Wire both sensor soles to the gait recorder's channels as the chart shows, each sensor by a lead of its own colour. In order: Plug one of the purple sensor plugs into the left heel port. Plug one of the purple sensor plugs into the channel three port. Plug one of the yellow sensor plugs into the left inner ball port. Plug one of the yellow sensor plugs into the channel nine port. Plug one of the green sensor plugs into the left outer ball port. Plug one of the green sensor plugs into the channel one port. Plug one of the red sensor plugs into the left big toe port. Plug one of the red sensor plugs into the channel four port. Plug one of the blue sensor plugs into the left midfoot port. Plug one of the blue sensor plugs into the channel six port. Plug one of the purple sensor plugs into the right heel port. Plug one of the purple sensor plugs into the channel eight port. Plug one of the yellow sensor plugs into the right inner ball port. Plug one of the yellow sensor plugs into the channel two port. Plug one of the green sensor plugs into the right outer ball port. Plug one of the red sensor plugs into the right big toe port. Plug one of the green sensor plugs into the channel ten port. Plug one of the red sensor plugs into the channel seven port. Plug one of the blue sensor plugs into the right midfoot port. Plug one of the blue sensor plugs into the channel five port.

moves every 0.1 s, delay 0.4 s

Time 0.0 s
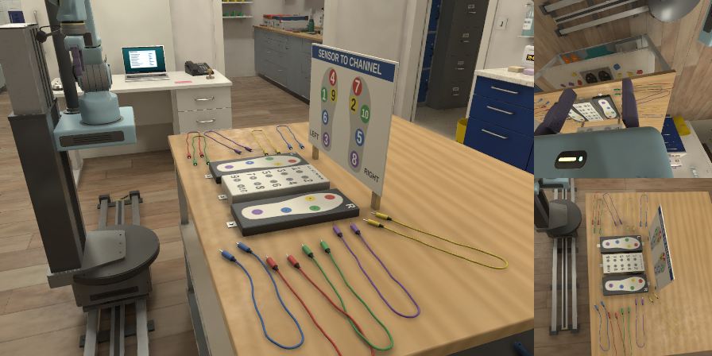C524 R363546548500600500468500595072e338469621

hold
B500498500
B500492500
B500484500
B500475500
B500467500
B500460500
B499455500
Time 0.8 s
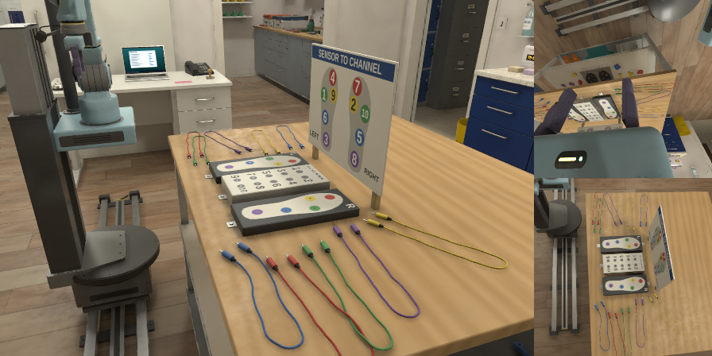C524 R364546546500600500468500595072e339469619

B499449500
B500444500
B500440500
B500436500
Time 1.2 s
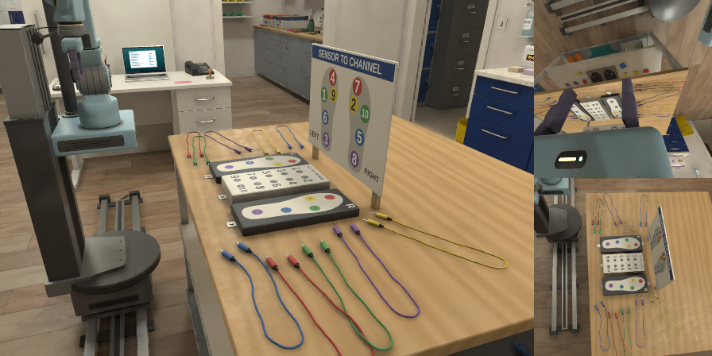C524 R369546531500600500468500595072e343469607

B500433500
B499432499
B499431499
B500432500
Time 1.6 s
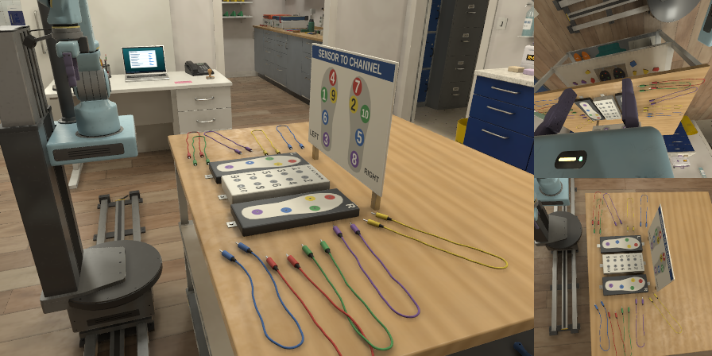C524 R377546508500600500468500595072e351469584

B500433500
B500436500
B500439500
B500444500
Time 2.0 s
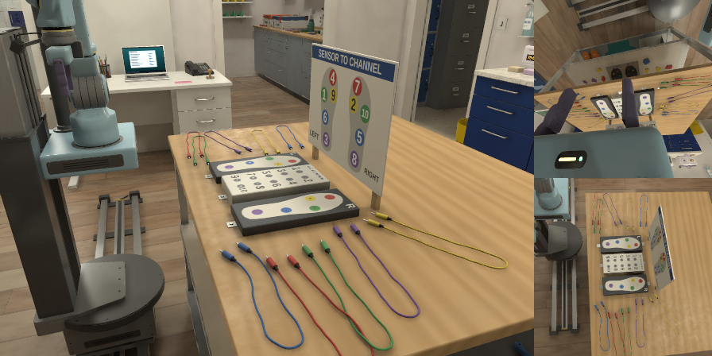C524 R386546479500600500468500595072e361469556

B500449500
B500455500
B500462500
B500468500
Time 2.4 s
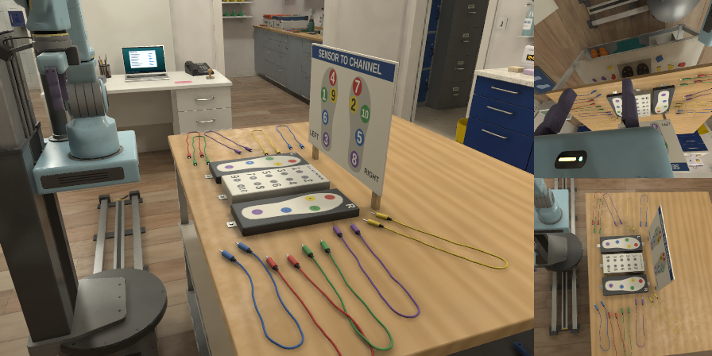C524 R396546453500600500468500595072e370469529

B500475500
B500484500
B500492500
hold
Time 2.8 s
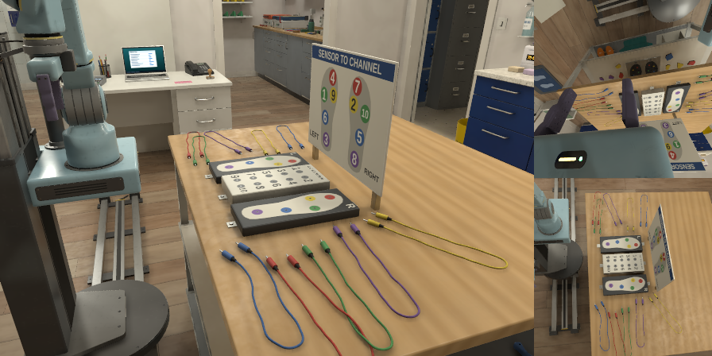C524 R402546436500600500468500595072e377469510

hold
hold
hold
R501500502500499500460
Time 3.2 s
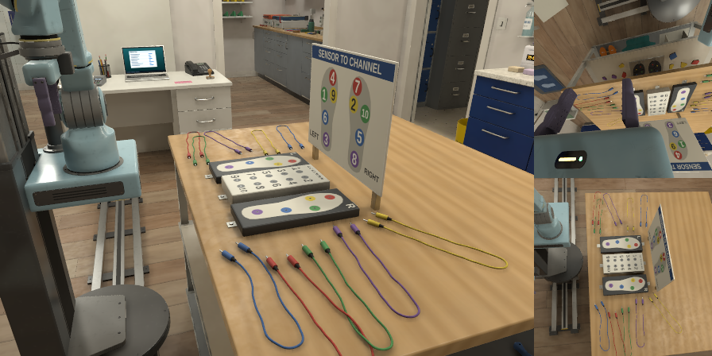C524 R404546430500600500468500595072e379469503

R507501510500496500460
R515502520500493501460
R522504529499489501460
R526505535499486501471
R529505539499485502500
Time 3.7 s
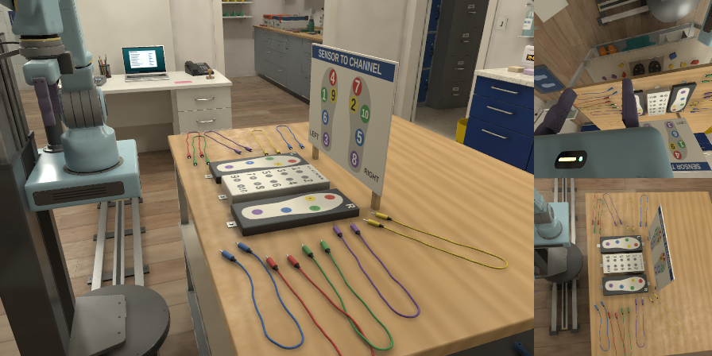C524 R404546430500600500467500595072e379469503

R531505541499484502500
R531505541500484501500
R531505542499484501500
R531505542499484501500
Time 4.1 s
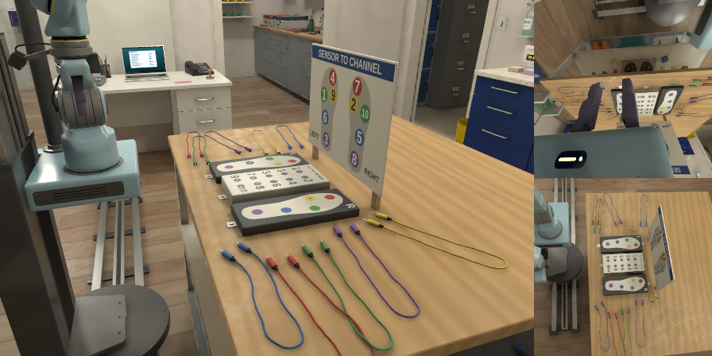C524 R412548442499600499453500588024e379467510

R531505541499484501500
R531506541499484501500
R532506542499484501500
R531505542499484501500
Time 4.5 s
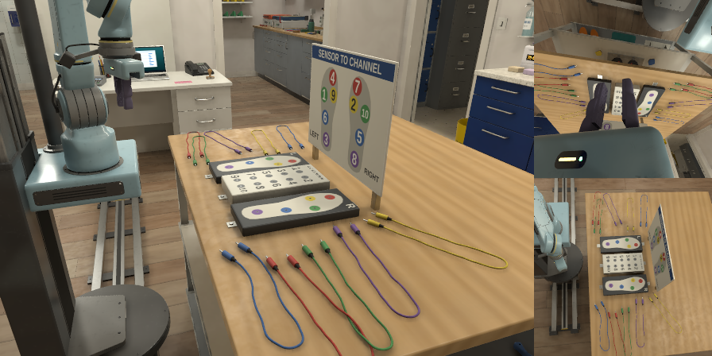C524 R426550460497600497433500574023e378466517

R531505541499484501500
R531505541499484500500
R531506542499484500500
R531506541498484500500
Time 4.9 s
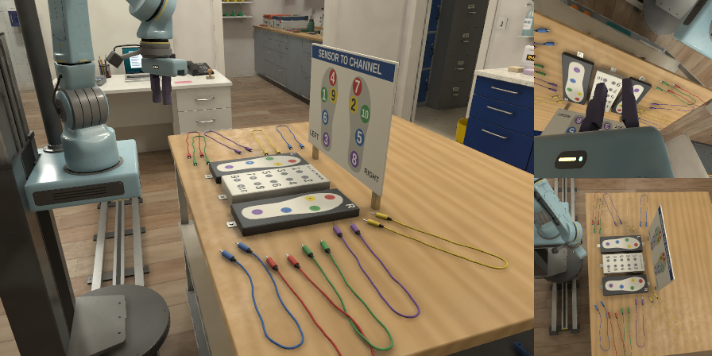C524 R439553478496600494417500556023e379466520

R532505541498484500500
R532505542499484501500
R531505541499485500500e526507494
R531506540498484500500
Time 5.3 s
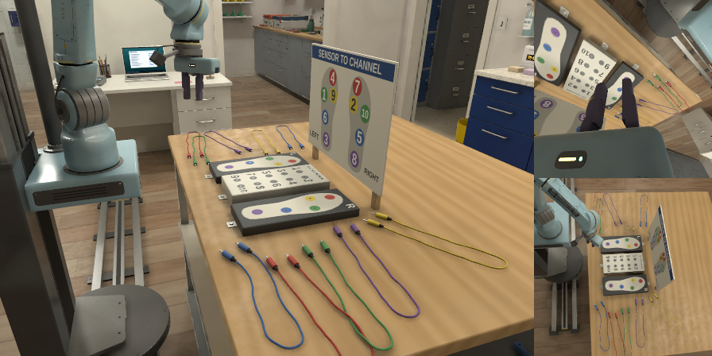C524 R453555496497600491406500534023e385467520

R531506541498484500500
R532506543499484500500
R531505541499484499500
R529505537499485499500
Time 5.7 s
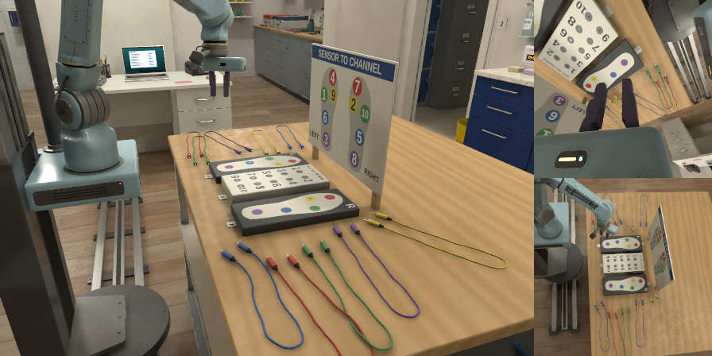C524 R467557514498599487401500511023e395469518

R526505534499487499500
R521504529499489499500
R516503522499491500500
R509501512
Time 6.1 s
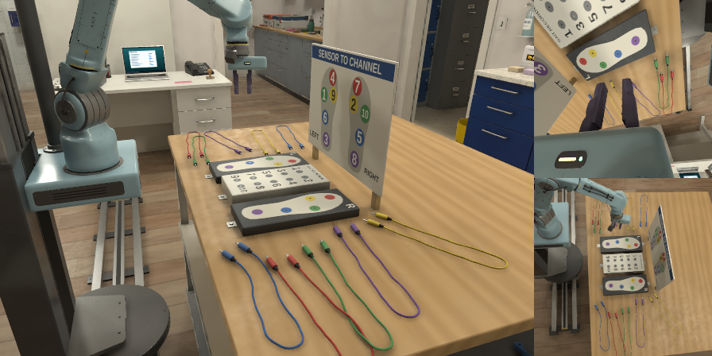C524 R479559530501599485401500489023e409474519

hold
R500500500500500499500
hold
hold
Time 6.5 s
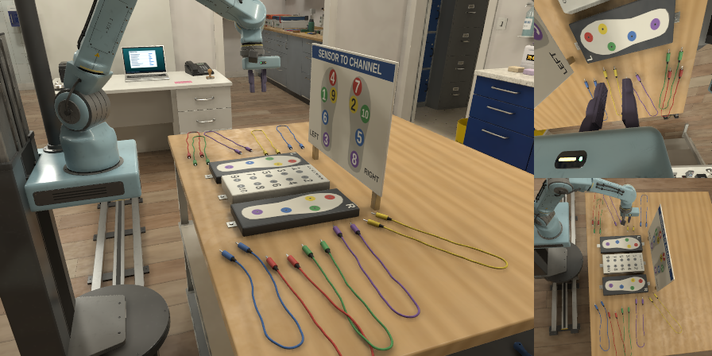C524 R490561545505599484405500469023e419479522

R495508504498499499500
R490518510495498499500
R486526517493496498500
R484531519492496497500
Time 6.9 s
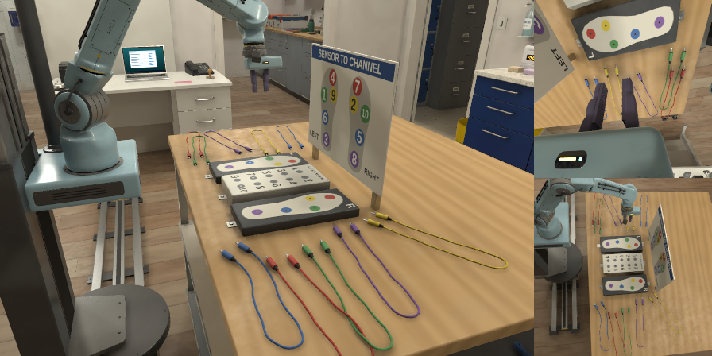C524 R491562546506598484405500468023e420479522

R482534521491496496500
R482536523491495496500
R481537523490495496500e514511525
R480537523490495496500
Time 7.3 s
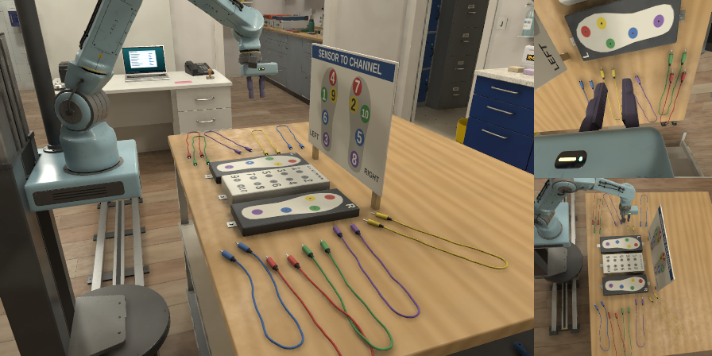C524 R487568550508597478406500465023e421480526

R480537523491495495500
R481535522491496495500
R482533521491496496500
R485529518493496496500
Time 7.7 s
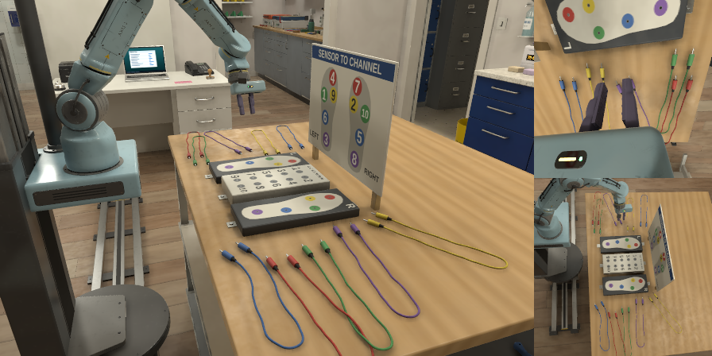C524 R479584559515592465409500459023e426483536

R487523515494497496500
R490519512495497497500
R494511507
hold
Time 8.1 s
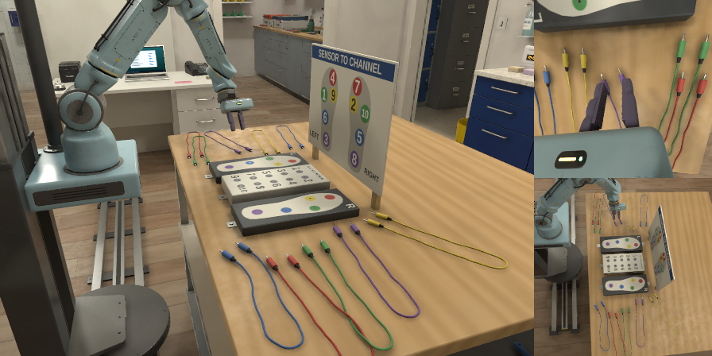C524 R471599569524585454412500453023e432491552

hold
hold
R503504498494499497500
R506508495488497493500
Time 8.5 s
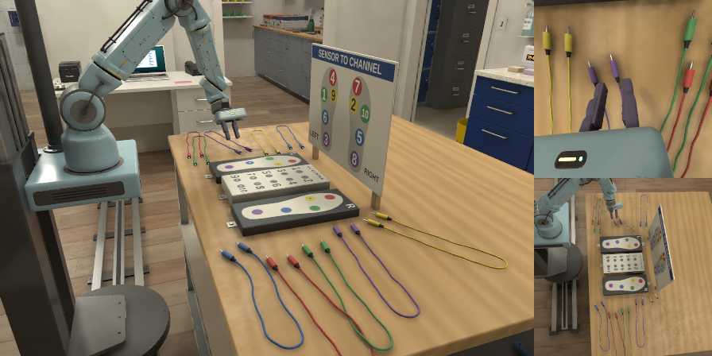C524 R467607574530581449414500450023e434497562

R507510495486497491500
R506509493486497491500
R506510494486496491500
R506510495487497492500e503522525
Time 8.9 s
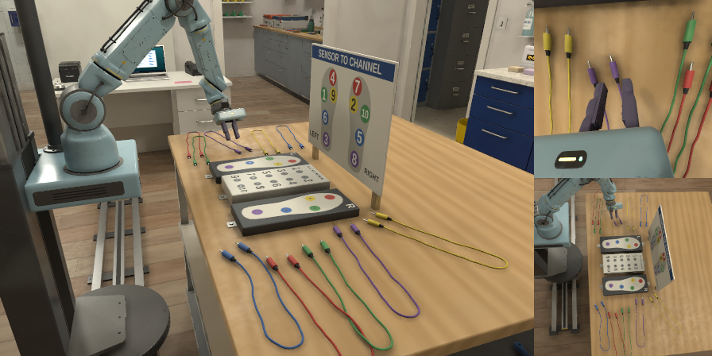C524 R467608573531579447414500449023e434498563

R504511496491498494500
R503511496496499497500
R501509497
R501507500
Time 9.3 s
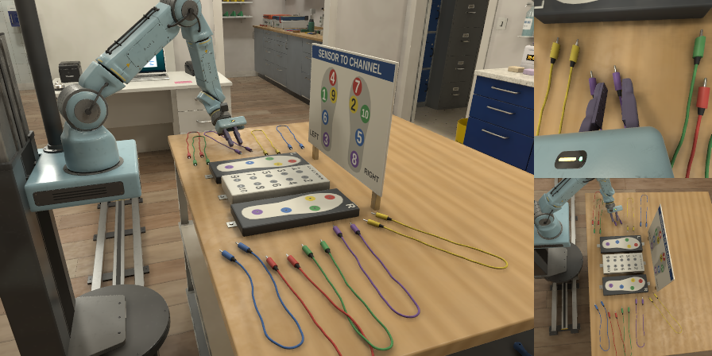C524 R470612571543562434416500445023e434506576

R500504501
hold
R500502500500500501477
hold
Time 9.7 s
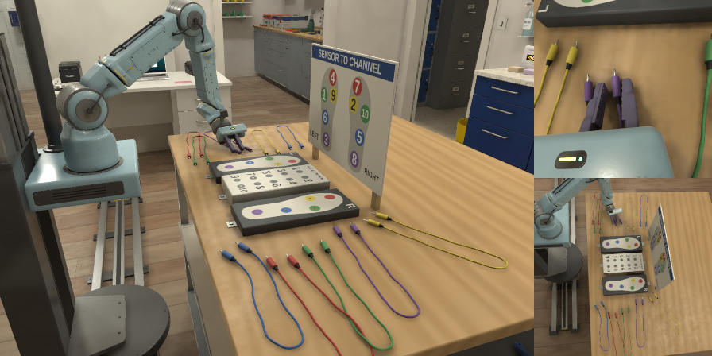C524 R471617569548553430417500444023e436513581

hold
hold
hold
hold
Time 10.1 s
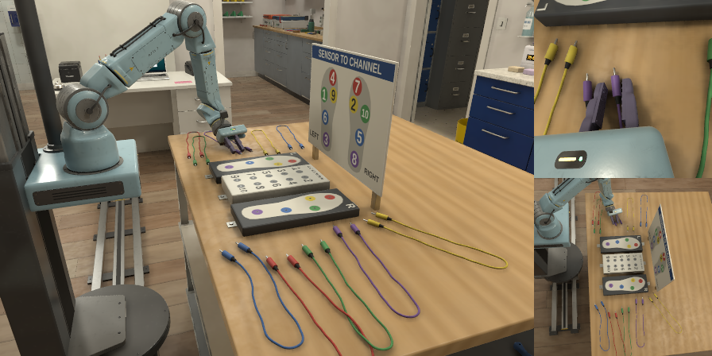C524 R472617569548553430417500444022e436513582

hold
hold
R498493499504500503500
R498484498509500507500
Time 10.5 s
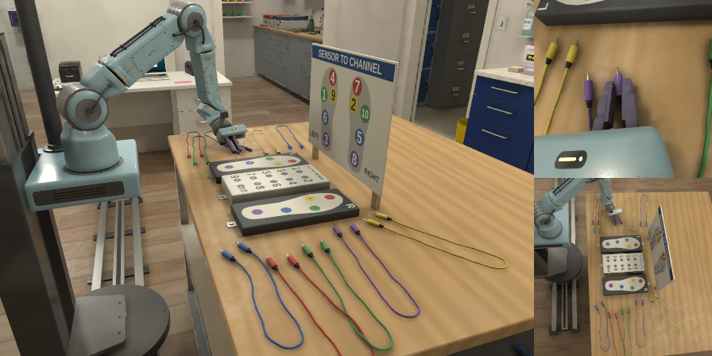C524 R472617570548553430417500444011e436513582

R499478497513500509500
R499478497515500510500
R499477495516501510500
R499478492516501510500
R500483489515500511500
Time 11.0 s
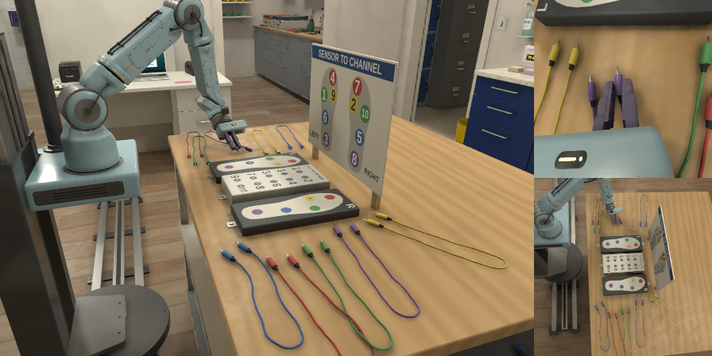C524 R471614569546559434418500443011e435508576

R500486485515500511500
R499490481515500511500
R499493479516501510500
R499495478516501510500
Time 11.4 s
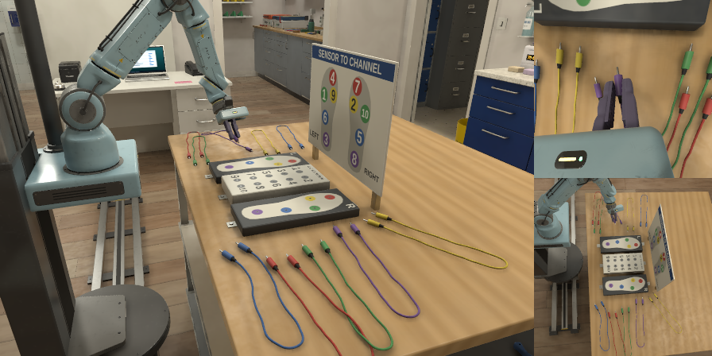C524 R471603566533581452417500444011e432494558

R499496477516500511500
R499498477516500511500
R500499477516501511500
R500500477516501511500e503509445
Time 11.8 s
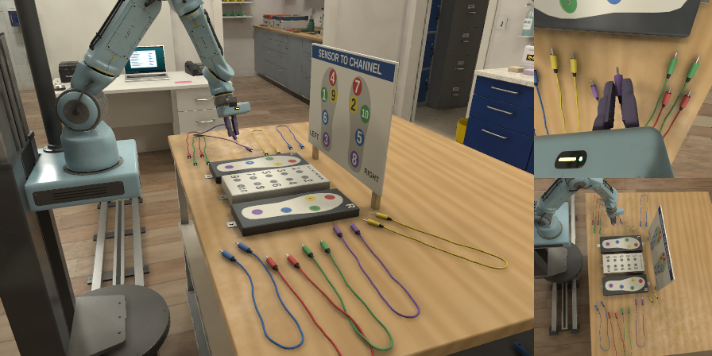C524 R470599558520594472417500444011e429486540

R499501477516500510500e503513443
R499501477515500510500
R499500477515500511500
R499501477516501511500
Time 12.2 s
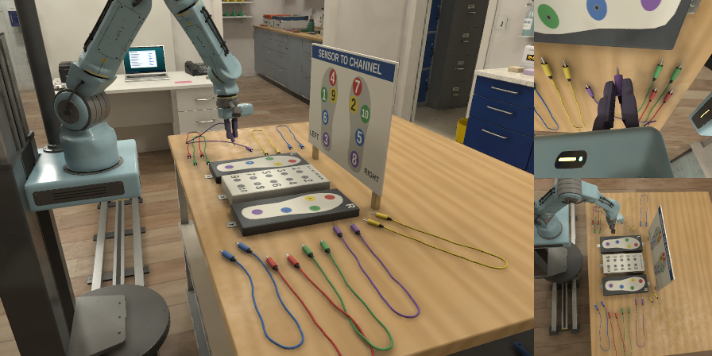C524 R470598550506599492417500444011e429485519

R499501477516501511500
R499501477516500511500
R499503478515500510500
R499506480512500508500
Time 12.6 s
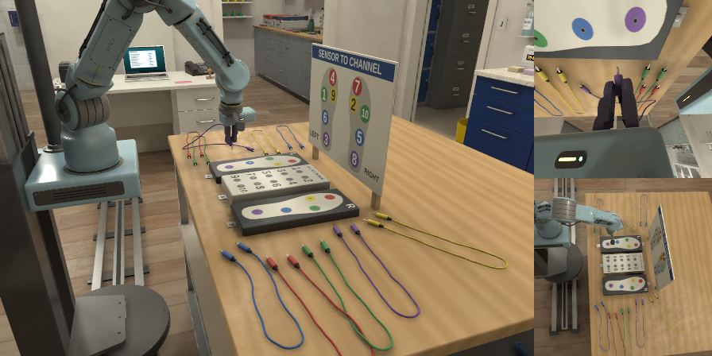C524 R469598540490598514417500444011e430491495

R500509484509500506500
R500507492
R500502497501500501500
hold
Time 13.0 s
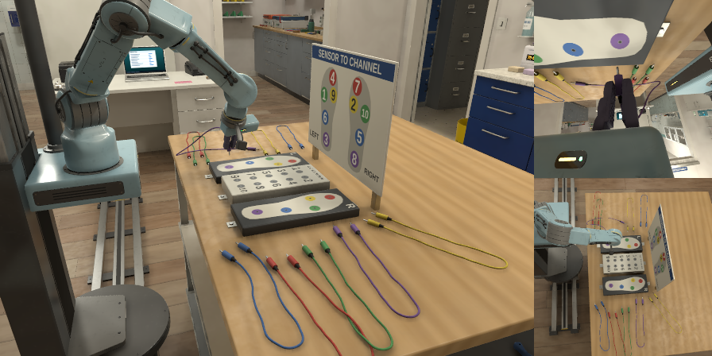C524 R469599529474588539417500445011e429503475

hold
hold
hold
R500507500
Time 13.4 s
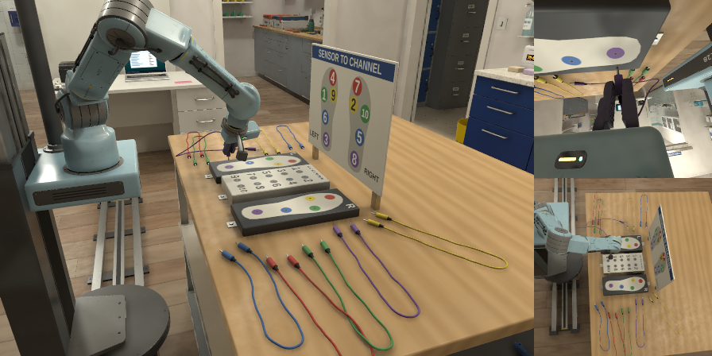C524 R469601526471585544417500445011e429509468

R500513501
R500513501
R500509500
R500508500
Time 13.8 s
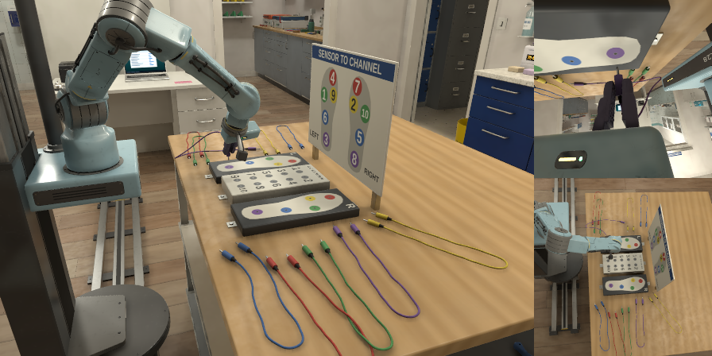C524 R469601525471585544417500445011e429509468

R500508500
R500508500
R499510500
R499511500
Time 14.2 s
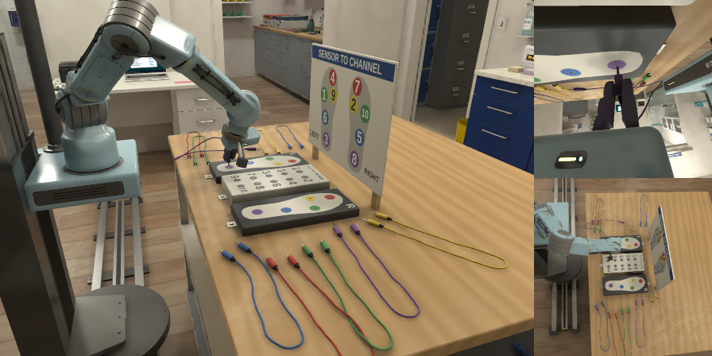C524 R469607526471585544417500445011e431512468

R499512500
hold
hold
R499504500
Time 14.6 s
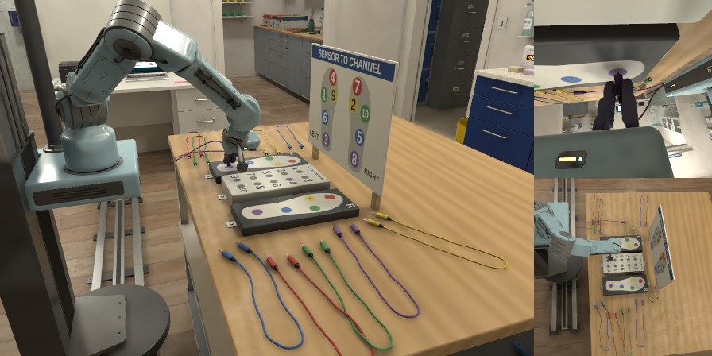C524 R469609526471585544417500445011e433514467

R499500500
hold
R499499500
hold
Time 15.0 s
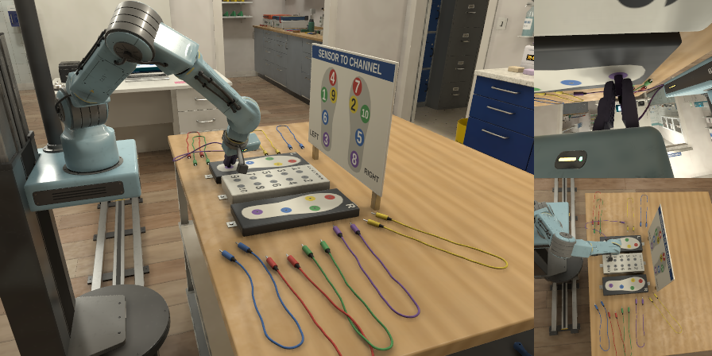C524 R469610526471584545417500445011e433515467

hold
R499499500500500501512
hold
R500500500500500500500
hold
